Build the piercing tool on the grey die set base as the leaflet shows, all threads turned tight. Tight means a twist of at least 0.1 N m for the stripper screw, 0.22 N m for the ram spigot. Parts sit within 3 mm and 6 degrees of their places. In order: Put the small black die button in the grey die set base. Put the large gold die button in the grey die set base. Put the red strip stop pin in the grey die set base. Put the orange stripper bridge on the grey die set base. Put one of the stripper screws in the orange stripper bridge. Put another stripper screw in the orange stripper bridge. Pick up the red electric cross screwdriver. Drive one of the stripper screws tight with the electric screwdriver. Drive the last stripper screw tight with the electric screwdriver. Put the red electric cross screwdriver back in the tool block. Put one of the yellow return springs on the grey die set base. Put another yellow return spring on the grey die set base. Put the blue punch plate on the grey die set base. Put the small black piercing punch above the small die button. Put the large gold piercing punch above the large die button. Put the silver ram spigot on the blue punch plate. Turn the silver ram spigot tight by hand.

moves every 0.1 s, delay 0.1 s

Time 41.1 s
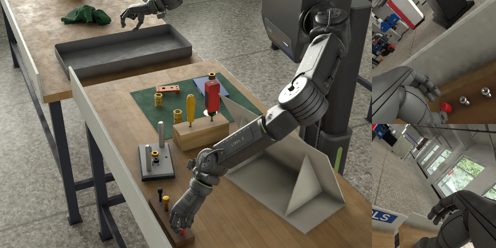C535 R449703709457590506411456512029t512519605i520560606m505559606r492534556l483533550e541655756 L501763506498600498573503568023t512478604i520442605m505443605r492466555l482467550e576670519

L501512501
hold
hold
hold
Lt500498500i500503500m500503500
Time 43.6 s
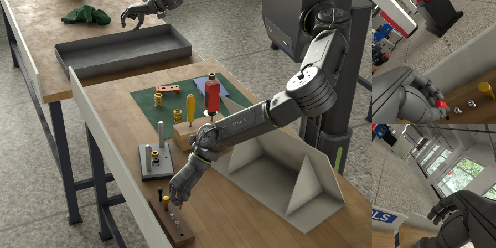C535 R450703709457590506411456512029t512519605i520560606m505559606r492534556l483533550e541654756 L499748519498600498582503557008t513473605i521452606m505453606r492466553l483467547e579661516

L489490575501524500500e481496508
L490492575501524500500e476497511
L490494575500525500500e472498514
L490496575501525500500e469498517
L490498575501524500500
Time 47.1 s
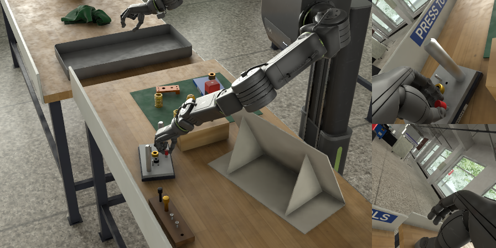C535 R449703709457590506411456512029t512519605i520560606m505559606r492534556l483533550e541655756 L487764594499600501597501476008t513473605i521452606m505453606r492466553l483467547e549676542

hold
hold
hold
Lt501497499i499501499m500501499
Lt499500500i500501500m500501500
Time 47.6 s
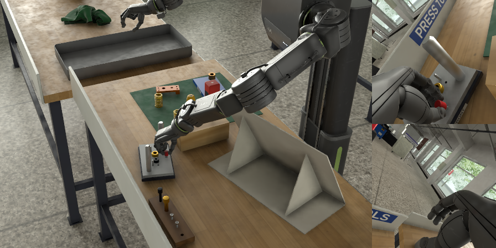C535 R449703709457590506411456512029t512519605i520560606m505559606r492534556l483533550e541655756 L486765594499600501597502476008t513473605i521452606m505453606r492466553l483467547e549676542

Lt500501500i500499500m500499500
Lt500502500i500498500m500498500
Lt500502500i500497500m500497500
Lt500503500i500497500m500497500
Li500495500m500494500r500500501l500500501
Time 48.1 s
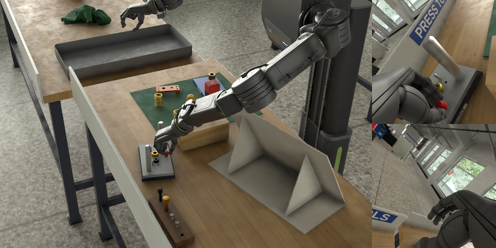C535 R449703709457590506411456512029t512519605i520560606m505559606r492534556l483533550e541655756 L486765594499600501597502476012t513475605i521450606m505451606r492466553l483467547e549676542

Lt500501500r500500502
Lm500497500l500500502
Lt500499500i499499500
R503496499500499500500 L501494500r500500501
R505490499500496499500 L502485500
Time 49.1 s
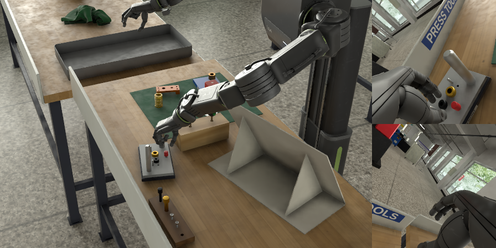C535 R453704709461592500408461498050t512509605i520571606m505571606r492534556l483533550e547655759 L488753591497600501598503480018t513476605i520445606m505445606r492467555l482467550e551669537

R522530500500476493500 L519458446501484507500e543481459
R522532500501475493500 L520459442501483507500e546481462
R522533500502475493500 L520461441500483507500e547481466
R521533500502475493500 L520462441500483507500e550484469
R521533500502475494500 L521463441499483507500e552484472
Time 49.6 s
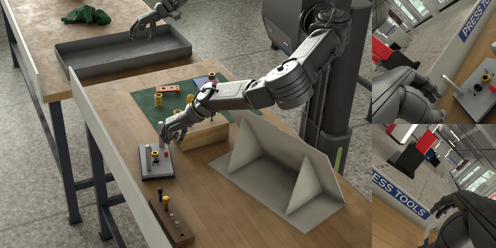C535 R462716709472595490410470467055t512506605i520573606m505573606r492534556l483533550e553656761 L494736569487599500599513501018t513476605i520445606m505445606r492466555l482467550e567661522

R521533501503476494500 L521463440499483507500e553486476
R520533501504476495500 L521464440499482508500e553488480
R520534500504476495500e493501498 L521465439498482508500e552490484
R520534499504475495500 L522467439498482508500
R521535499504475495500 L521467439497482507500
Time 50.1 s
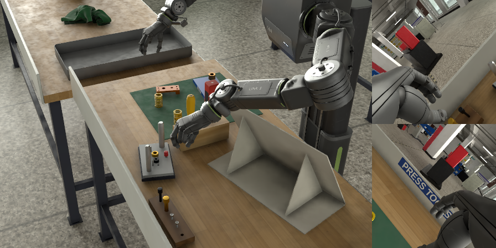C535 R470730709484598487424479438055t512506605i520573606m505573606r492534556l483533550e552656760 L502722546478597495594523524018t513476605i520445606m505445606r492466555l482467550e588655512

R521535498504474496500 L522468439497482507500
R521536499505474496500 L521469439497481507500
R521536499505475496500 L522471438496481507500
R521537499506475497500 L521472438496481507500
R521537499506476497500 L522474439495482507500
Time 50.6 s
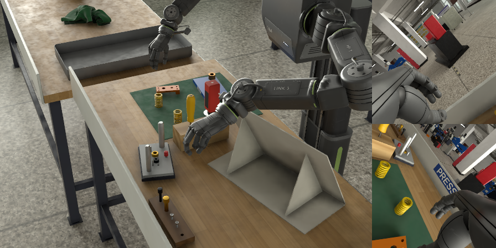C535 R478745709494599490448488415055t512506605i520573606m505573606r492534556l483533550e545658758 L510710521471594485583533545018t513476605i520445606m505445606r492466555l482467550e608654510

R520537499506477498500 L520476443496483506500
R518538500506480498500 L518481449496484505500
R514536500504484499500 L515488457496487504500
R509533500503490499500 L512497467497490503500
R506524500 L508502478497493502500
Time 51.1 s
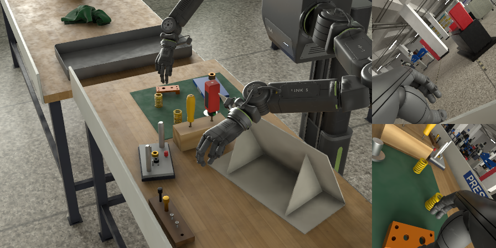C535 R485760709499600496474496404055t512506605i520573606m505573606r492534556l483533550e537663753 L517702500469591473569541560018t513476605i520445606m505445606r492466555l482467550e619654511

R503514500501498500500 L505503488
L503502495499498501500
hold
hold
hold
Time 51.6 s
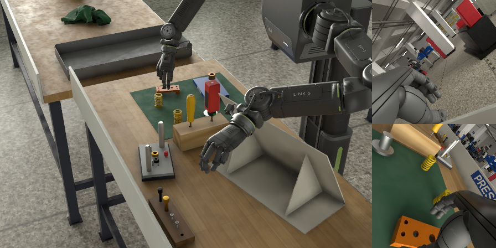C535 R486765709499600497477497403055t512506605i520573606m505573606r492534556l483533550e535666751 L518703496469590470565543562018t513476605i520445606m505445606r492466555l482467550e620655511

hold
hold
L501499501
R500500501 L501499502
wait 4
R501504500
R501509499
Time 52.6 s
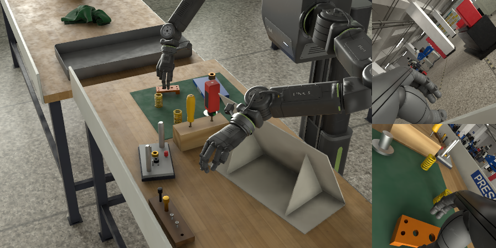C535 R485765709499600497477497403055t512506605i520573606m505573606r492534556l483533550e534666751 L518703496469590470565543562018t513476605i520445606m505445606r492466555l482467550e620655511

R501513499e499513496
R501514500e499513496
R501513501
R501511501
R501507500
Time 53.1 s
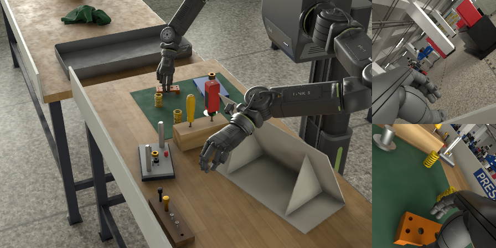C535 R486769709499600497477497403055t512506605i520573606m505573606r492534556l483533550e534670750 L518703496469590470565543562018t513476605i520445606m505445606r492466555l482467550e620655511

hold
hold
Rt500502500i500499500m500497500
Rt500504500i500497500m500495500
Rm500495500
Rt500504500i500497500m500495500
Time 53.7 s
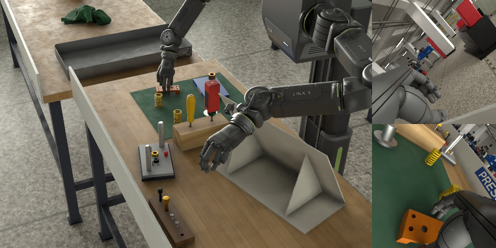C535 R486771709499600497477497403051t512508605i520572606m505571606r492534556l483533550e533671749 L518703496469590470565543562018t513476605i520445606m505445606r492466555l482467550e620655511

Rt500504500i500497500m500495500
Rt500499500i500496500m500494500
Ri500496500m500499500
Ri500495500
Ri500495499m500500499
Ri500494500
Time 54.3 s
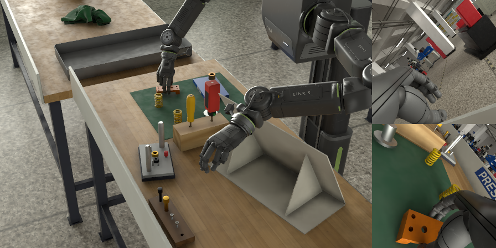C535 R486771709499600497477497403045t512509605i520565606m506566606r492534556l483533550e533671749 L518703496469590470565543562018t513476605i520445606m505445606r492466555l482467550e620655511

Ri500494500
Ri500495500
Rt501507499i500497499m500496499
Rt502521497i499491498m499490498r500500498l500500498
Rt503532492i498485495m499485496
Rt503530493r500500497l500500498
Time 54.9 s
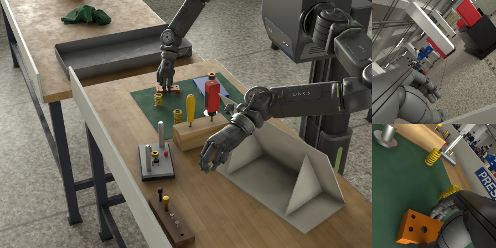C535 R486771709499600497477497403039t512511604i520560605m505565605r492534555l483533549e533671749 L518703496469590470565543562018t513476605i520445606m505445606r492466555l482467550e620655511

Rt504531491i498483494m500484495l500500498
R501497500t503528493i499485496m500487496r500500498 L501500500
R501495500t502521496i499489497m500490497r500500498l501500498
R501493500r500500498e504499503
R501491500r500500498l500501498e505498504
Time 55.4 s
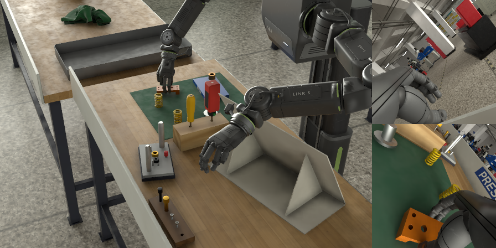C535 R486771709499600497477497403037t512512605i520559605m505564605r492534552l482533546e533671749 L518703496469590470565543562018t513476605i520445606m505445606r492466555l482467550e620655511

R501486501r499500498l500500498
R501481500t502525494i499487496m499489497r499500498l500500498
R501477500t502529492i498485496m499487496r500501498l500501499
R501479500t502532491i498484495m499486495
R501485500m500486495r500501499
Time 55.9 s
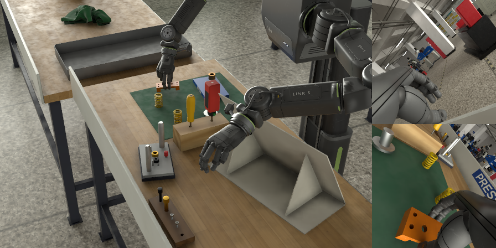C535 R485766709499600497477497403037t513512605i520559605m505564605r492534549l482534544e536669751 L518703496469590470565543562018t513476605i520445606m505445606r492466555l482467550e620655511

R501491500r500501499l500501499
hold
hold
hold
R500490498500501500500
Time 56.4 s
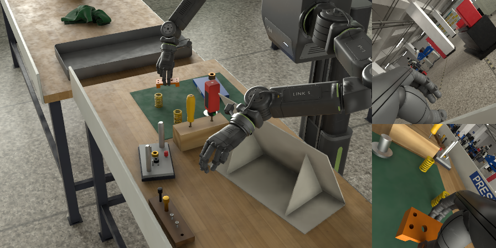C535 R485762709499600497477497403036t512512605i520559605m505563605r492535547l482535543e537667753 L518703496469590470565543562018t513476605i520445606m505445606r492466555l482467550e620655511

R498481495500502500500
R491473484500506500500
R483470472500510500500
R475472457501516501500
R469475446501520501500
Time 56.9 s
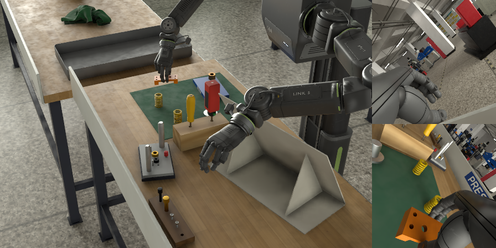C535 R483756705499600497472497404036t512512605i520559605m505563605r492535547l482535542e538664753 L518703496469590470565543562018t513476605i520445606m505445606r492466555l482467550e620655511

R468478439501523501500e470495481
R470479436500524501500
R474479435500524502500
R477480433500524502500
R480481431500525502500
